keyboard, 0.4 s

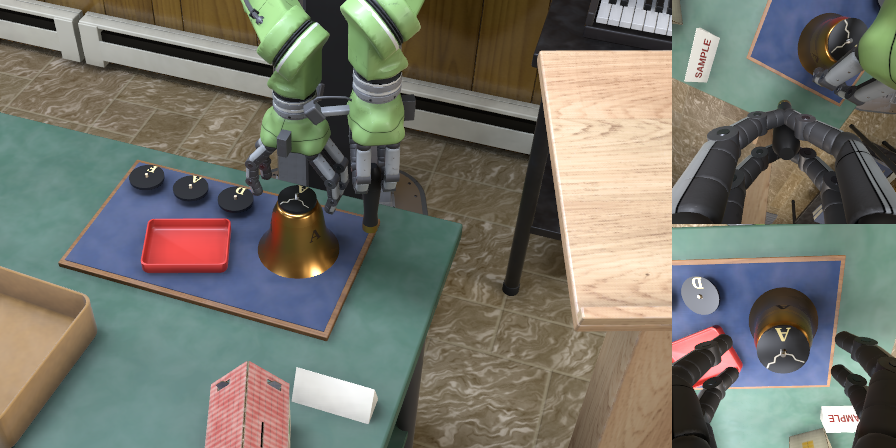R -48 927 1018, 0 100 0, 94 0 -33, 97, tips 18 -56 146, 18 56 146, -18 56 147, -18 -56 146. L 57 838 938, 0 100 0, -11 0 99, 0, tips 19 4 146, 18 -5 146, -18 -5 146, -18 5 146. Base. Camera 1065, 1 70 71, 100 -1 0

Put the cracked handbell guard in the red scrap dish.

R> f5 x6 thumb 0 5 0 index 0 -6 0 middle 0 -5 0 ring 0 7 0
